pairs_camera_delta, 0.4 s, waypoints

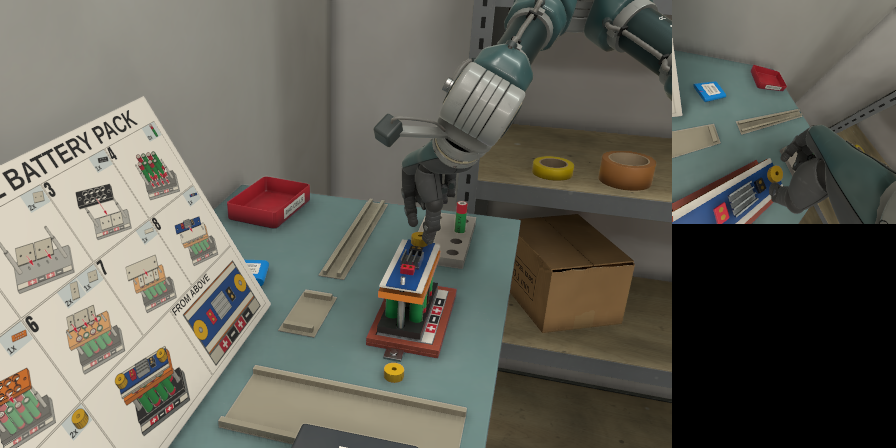R 113 2 917, 0 89 45, -29 -43 86, 20, tips 15 22 124, 15 72 126, 6 44 74, -10 40 66, -21 39 60. Base. Camera 517, 0 -90 -44

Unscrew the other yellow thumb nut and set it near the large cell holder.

position x=+1 y=+7 z=+3 rotation rx=+0.0 ry=-0.1 rz=-0.3 grip=-6 thumb thumb_x=+1 thumb_y=+4 thumb_z=+0 index index_x=+0 index_y=-6 index_z=+0 middle middle_x=+0 middle_y=+0 middle_z=+0 ring ring_x=+0 ring_y=+0 ring_z=+0 little little_x=+0 little_y=+0 little_z=+0 | base forward=+0 left=+0 turn_left=+0.0
